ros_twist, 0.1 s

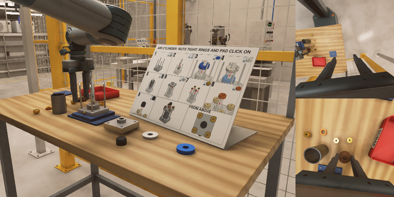R 546 -74 881, -1 -1 -100, 100 1 -1, 47. L 561 384 1295, -1 -1 -100, -1 100 -1, 70. Base. Camera -100 -953 1140, 76 60 -24, 62 -79 -1

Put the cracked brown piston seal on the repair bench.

right_twist: {linear: {x: 0.002, y: -0.009, z: -0.049}, angular: {x: 0.00, y: 0.00, z: 0.00}}
right_gripper: {position: 0.038}
left_twist: {linear: {x: 0.000, y: 0.000, z: 0.000}, angular: {x: 0.00, y: 0.00, z: 0.00}}
left_gripper: {position: 0.070}
cmd_vel: {linear: {x: 0.000, y: 0.000}, angular: {z: 0.00}}
